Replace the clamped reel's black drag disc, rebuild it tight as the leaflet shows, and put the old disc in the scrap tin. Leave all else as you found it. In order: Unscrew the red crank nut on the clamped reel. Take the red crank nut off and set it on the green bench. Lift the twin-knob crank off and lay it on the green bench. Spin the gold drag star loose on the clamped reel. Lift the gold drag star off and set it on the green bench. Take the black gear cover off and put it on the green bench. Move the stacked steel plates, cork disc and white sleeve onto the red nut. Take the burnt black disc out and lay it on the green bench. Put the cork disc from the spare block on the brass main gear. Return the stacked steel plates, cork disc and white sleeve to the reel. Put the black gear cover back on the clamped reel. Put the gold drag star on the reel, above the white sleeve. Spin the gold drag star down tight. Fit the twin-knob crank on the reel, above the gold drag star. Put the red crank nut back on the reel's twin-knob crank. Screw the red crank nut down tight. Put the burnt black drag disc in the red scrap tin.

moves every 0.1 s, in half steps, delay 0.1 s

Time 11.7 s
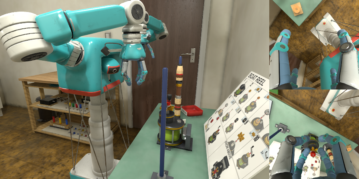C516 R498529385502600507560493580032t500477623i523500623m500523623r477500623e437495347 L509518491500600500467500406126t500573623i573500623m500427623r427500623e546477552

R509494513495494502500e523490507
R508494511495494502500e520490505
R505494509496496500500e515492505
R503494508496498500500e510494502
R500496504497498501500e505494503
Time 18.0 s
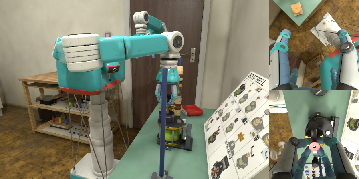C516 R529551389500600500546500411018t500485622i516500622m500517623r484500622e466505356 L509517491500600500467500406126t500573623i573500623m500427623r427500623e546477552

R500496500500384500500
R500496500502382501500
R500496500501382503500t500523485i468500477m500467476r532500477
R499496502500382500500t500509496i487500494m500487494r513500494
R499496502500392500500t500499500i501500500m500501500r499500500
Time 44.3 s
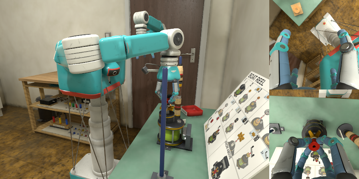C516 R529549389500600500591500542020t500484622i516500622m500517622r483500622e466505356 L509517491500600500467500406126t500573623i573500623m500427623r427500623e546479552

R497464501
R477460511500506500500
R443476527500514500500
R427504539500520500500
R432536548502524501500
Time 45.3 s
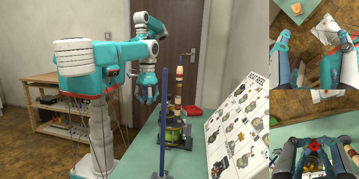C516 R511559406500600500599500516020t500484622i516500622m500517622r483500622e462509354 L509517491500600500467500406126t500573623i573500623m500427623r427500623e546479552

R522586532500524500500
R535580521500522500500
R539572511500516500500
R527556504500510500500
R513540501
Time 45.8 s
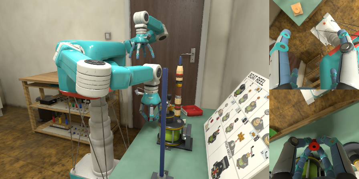C516 R518583414500600500600500495020t500484622i516500622m500517622r483500622e471523360 L509517491500600500467500406126t500573623i573500623m500427623r427500623e546479552

R502524501t500508497i489500495m500488495r510500496
R497510501t500501500i499500500m500499500r501500500
Rt500499500i501500500m500501500r499500500
Rt500497500i503500500m500503500r498500500
Rt500496499i503500499m500503499r497500499
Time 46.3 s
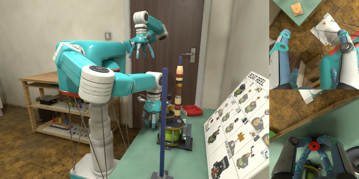C516 R520589414500600500600500493023t500482623i518500623m500519623r481500623e471527362 L509517491500600500467500406126t500573623i573500623m500427623r427500623e546479552

Rt500494500i506500500m500505500r495500500
Rm500505500r495500500
R500498500
R500494500
R497472501i501500500
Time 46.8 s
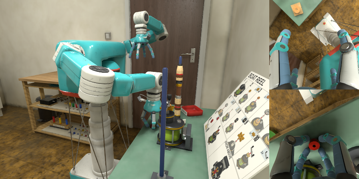C516 R520589414500600500600500493034t500476623i524500623m500524623r476500623e471527362 L509517491500600500467500406126t500573623i573500623m500427623r427500623e546479552

R491448500500504500500i499500500r501500500
R471428500500518500500t500503499i494500498m500494498r506500498
R452416495500530500500t500499500i499500500m500501500r501500500
R452410484500540500500t500504499i494500498m500494498r506500498
R464404472500546500500t500499501i502500501m500502501r498500501
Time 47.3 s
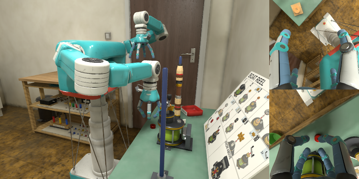C516 R514575414500600500598500481032t500477622i521500622m500522622r479500622e468520358 L509517491500600500467500406126t500573623i573500623m500427623r427500623e546479552

R484404459500548500500m500501501
R502406448500546500500i504500501
R515410439499546502500
R523416436499544502500
R534426427498546499500
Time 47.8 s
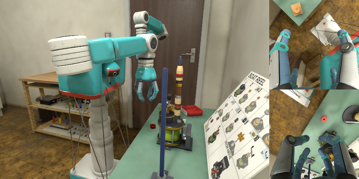C516 R511549402500600500581500441034t500476623i523500623m500523623r477500623e459505353 L509517491500600500467500406126t500573623i573500623m500427623r427500623e546479552

R541444422498546499500
R548472421500544500500
R550500426500540500500
R538520447498526499500
R520528472498512499500
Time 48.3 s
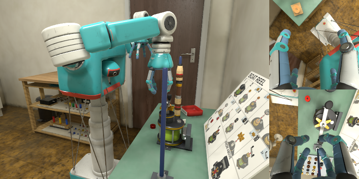C516 R522538381500600501549501413034t500476623i524500623m500523623r477500623e458500353 L509517491500600500467500406126t500573623i573500623m500427623r427500623e546479552

R507518490498506499500
hold
hold
hold
R496510503500504500500
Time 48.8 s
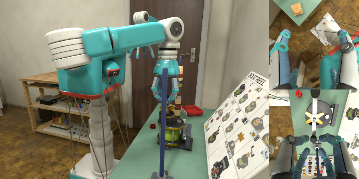C516 R525542377500600500543500410034t500476623i524500623m500523623r477500623e459502353 L509517491500600500467500406126t500573623i573500623m500427623r427500623e546479552

R495524506500508500500
R497528505
R497524501500502500500t500504500i496500500m500496500r504500500
R497514501t500505500
R499504502t500505500i495500500m500495500r505500500
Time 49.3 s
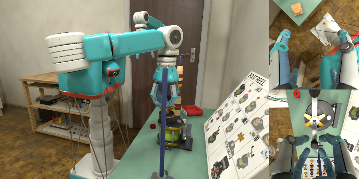C516 R525548377500600500539500408033t500477623i523500623m500523623r477500623e458505352 L509517491500600500467500406126t500573623i573500623m500427623r427500623e546479552

Rt500505500i495500500m500495500r505500500
Rt500505500i495500500m500495500r505500500
Rt500505500i495500500m500495500r505500500
Rt500505500i495500500m500495500r505500500
Rt500505500i495500500m500495500r505500500
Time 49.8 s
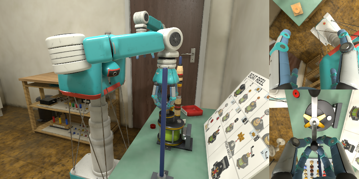C516 R525549377500600500539500408018t500485623i517500623m500516623r484500623e458505352 L509517491500600500467500406126t500573623i573500623m500427623r427500623e546479552

R497498501t500505500i495500500m500500499r500500499
Rt500500499i495500500m500500499r500500499
Rt500509495i488500494m500486493r514500493
Rt500515491i480500487m500475487r524500487
Rt500516491i479500485m500474485r526500485
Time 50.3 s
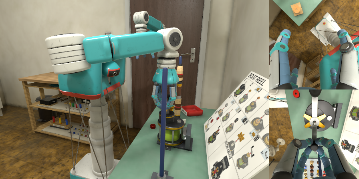C516 R525549377500600500539500408014t500488623i512500624m500515623r485500623e458505352 L509517491500600500467500406126t500573623i573500623m500427623r427500623e546479552

hold
Rt500515491i479500486r524500486
hold
R498494499
R500488500
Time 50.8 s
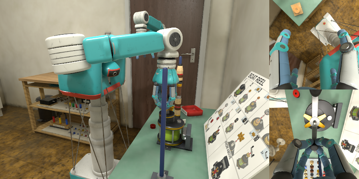C516 R525549377500600500539500408011t500489623i512500623m500514623r487500623e458505352 L509517491500600500467500406126t500573623i573500623m500427623r427500623e546479552

R499472502
R495458502
R479458501e485474495
R461470504
R438502504501498498500
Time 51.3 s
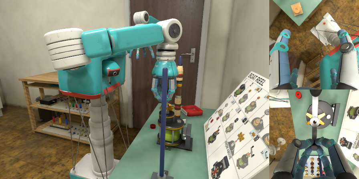C516 R523542378500600500540500408011t500489623i512500623m500514623r487500623e457502352 L509517491500600500467500406126t500573623i573500623m500427623r427500623e546479552

R422536501
R424554493502498501500
R434566489502496501500
R457576484i479501486m499476485r524501485
R477586478500498500500i479501486m499476485r524501485
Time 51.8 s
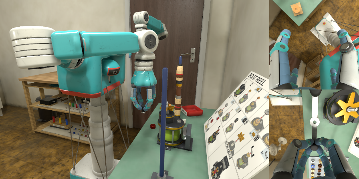C516 R505553377500600500542500409011t500489623i512500623m500514623r487500623e440502347 L509517491500600500467500406126t500573623i573500623m500427623r427500623e546478552

R495592478500496500500i479501486m499476485r524501485
R507588479i479501486m499476485r524501485
R508582482500498500500t500517489i476501483m499473482r526501482
R506568487t500519488i474501481m499471480r529501480e513528501
R503550495t500521486i471501478m499468477r531501477
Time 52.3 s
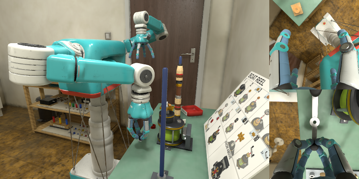C516 R504577371500600500544500410011t500489623i512500623m500514623r487500623e437512347 L509517491500600500467500406126t500573623i573500623m500427623r427500623e546478552

R501530498t500516490i477501484m499475484r525501484
R500514500t500505497i492500496m500491496r509500496
Rt500499500i501500500m500501500r499500500
Rt500498500i502500500m500502500r498500500
Rt500497500i503500500m500503500r497500500
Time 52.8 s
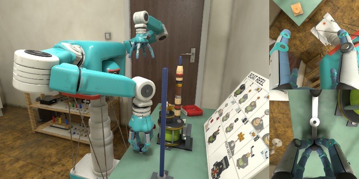C516 R505586370500600500544500410013t500488623i513500623m500515624r486500624e439515347 L509517491500600500467500406126t500573623i573500623m500427623r427500623e546479552

R497498501t500496500i504500500m500504500r496500500
Rt500490500i510500500m500509500r491500500
Rm500507500r493500500
Rm500504500
Ri503500500
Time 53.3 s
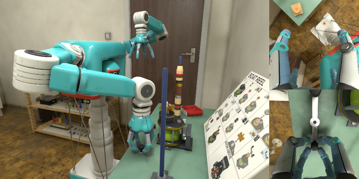C516 R505586370500600500544500410030t500479623i521500623m500522624r478500624e439515347 L509517491500600500467500406126t500573623i573500623m500427623r427500623e546479552

R500492500
R500474500
R498450499t500496500i504500500m500504500r496500500
R486426496500510500500t500488500i512500500m500512500r488500500
R478412494500522500500t500480500i520500500m500520500r480500500
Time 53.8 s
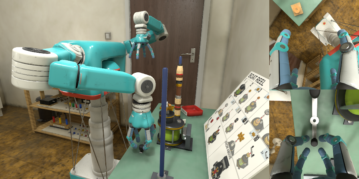C516 R505581370500600500544500410035t500476623i524500623m500524624r476500624e438512346 L509517491500600500467500406126t500573623i573500623m500427623r427500623e546479552

R488402503500528500500t500475500i525500500m500525500r475500500
R504398515499532502500t500477500i524500500m500524499r476500499
R524404529499536502500
R541414541500538500500
R553436551500536500500
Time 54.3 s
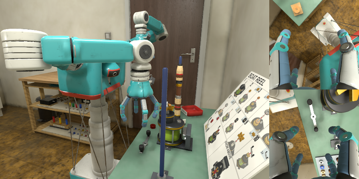C516 R504555373500600500518500402094t500445624i553500624m500553624r447500624e437503347 L509517491500600500467500406126t500573623i573500623m500427623r427500623e546479552

R560458557498532499500e580496522
R542500542498522499500 Le500498500
R519534522500510500500
R504544506
R499544502e503534499
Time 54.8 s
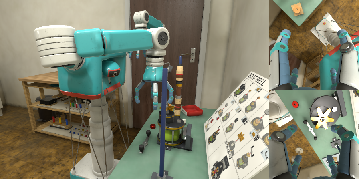C516 R516550384500600500493500400100t500443623i557500623m500557623r443500623e453502351 L509517491500600500467500406126t500573623i573500623m500427623r427500623e546479552

R505522503
R511506505
R516498512
R522498519i503500499
R519498526
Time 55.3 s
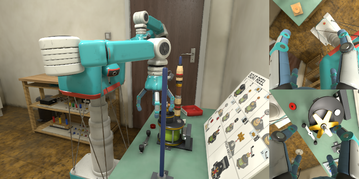C516 R518556385500600500493500400100t500443623i554500624m500557623r443500623e455507351 L508517491500600500467500406126t500573623i573500623m500427623r427500623e546479552

R512496530i504500499
R506496520i504500499
hold
R499496502
Ri501500500
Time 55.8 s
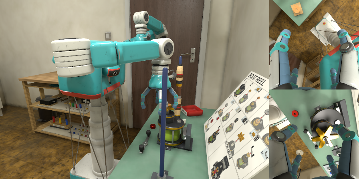C516 R522556390500600500493500400100t500443623i558500622m500557623r443500623e460507353 L509517491500600500467500406126t500573623i573500623m500427623r427500623e546479552

hold
Ri500500501
R491496514i499500501
R483496536i498500501
R467496542
R449496525i496500500
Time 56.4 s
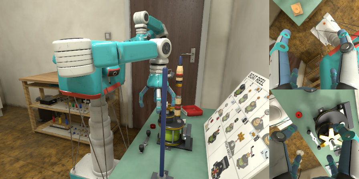C516 R520556395500600500494500400100t500443623i560500623m500557623r443500623e461507354 L509517491500600500467500406126t500573623i573500623m500427623r427500623e546479552

R443498494
R452498466i495500500
R474496451i495500500
R504496444i495500501
R532498455i496500501
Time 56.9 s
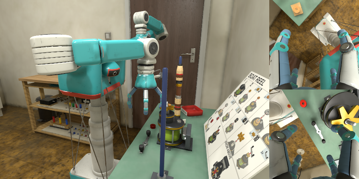C516 R509556389500600500494500400100t500443623i556500623m500557623r443500623e450506349 L509517491500600500467500406126t500573623i573500623m500427623r427500623e546479552

R551498475
R555498506i502500500
R546498535i506500499
R522498557i508500499
R493496563i506500499
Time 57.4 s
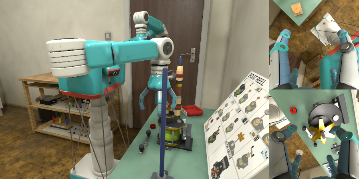C516 R521556388500600500493500400100t500443623i553500623m500557623r443500623e458507352 L509518491500600500467500406126t500573623i573500623m500427623r427500623e546479552

R466496548
R448496526i502500500
R444496498i499500500
R451498468i497500501
R475498449i495500501
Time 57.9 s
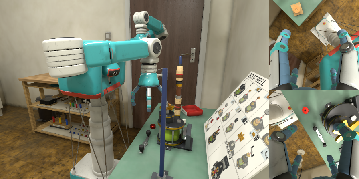C516 R511556395500600500494500400100t500443623i561500622m500557623r443500623e456507351 L509517491500600500467500406126t500573623i573500623m500427623r427500623e546479552

R505498443i495500501
R533498453500502500500i497500500
R551498475i499500500e531500510
R555498506i502500500
R547496537
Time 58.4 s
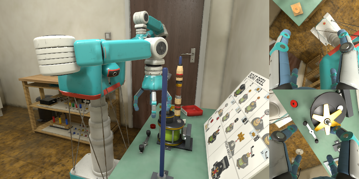C516 R517556384500600500493500400100t500443623i552500623m500557623r443500623e452506350 L509518491500600500467500406126t500573623i573500623m500427623r427500623e546479552

R522496557i505500500
R492496560i505500499
R466496548i504500499
R448496526
R443496495
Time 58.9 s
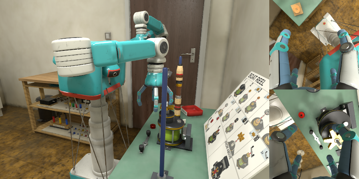C516 R517555396500600500493500400100t500443623i560500622m500557623r443500623e461507353 L509517491500600500467500406126t500573623i573500623m500427623r427500623e546479552

R452496466i497500501
R474496451i495500501
R504498444i495500501
R533498453i497500501
R551498475i499500500
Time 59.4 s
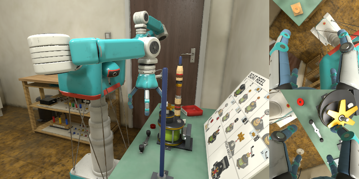C516 R511555386500600500494500400100t500443623i555500623m500557623r443500623e449505349 L509517491500600500467500406126t500573623i573500623m500427623r427500623e546479552

R555498506i502500500
R548498535i505500499
R525498556i507500499
R494496561i506500499
R466494548
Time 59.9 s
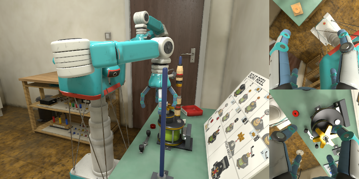C516 R521555392500600500493500400100t500443623i556500623m500557623r443500623e460508353 L509518491500600500467500406126t500573623i573500623m500427623r427500623e546479552

R446496526
R442496497
R453496469i497500501
R474498451i495500501
R505498443i494500501
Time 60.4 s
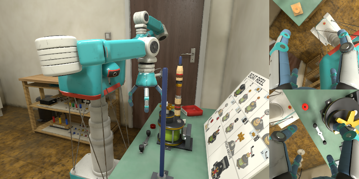C516 R509555392500600500494500400100t500443623i561500623m500557623r443500623e453506350 L509517491500600500467500406126t500573623i573500623m500427623r427500623e546479552

R533498453
R551498475i499500500e533502511
R553498505i502500500
R543498535i505500500
R528498544i506500499
